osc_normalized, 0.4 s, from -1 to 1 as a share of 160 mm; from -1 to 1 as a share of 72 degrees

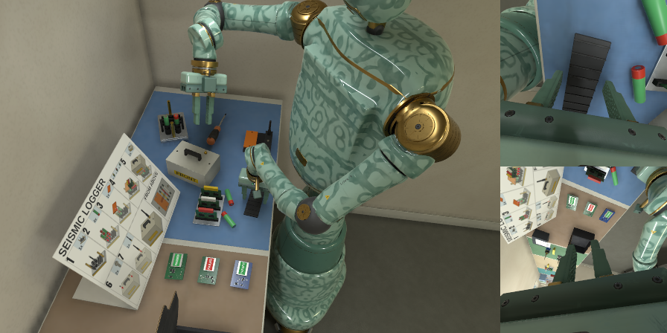R 395 -126 395, 24 47 -85, -96 1 -27, 23. L 241 -77 29, -1 0 -100, 80 -60 -1, 63. Base. Camera 596 579 1040, -29 -59 -75, -92 40 5

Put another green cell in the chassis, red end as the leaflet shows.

[0.000, 0.000, 0.000, 0.000, 0.000, 0.000, 0.58, 0.219, -0.119, 0.236, -0.017, -0.044, 0.289, 0.56, 0.000, 0.000, 0.000]
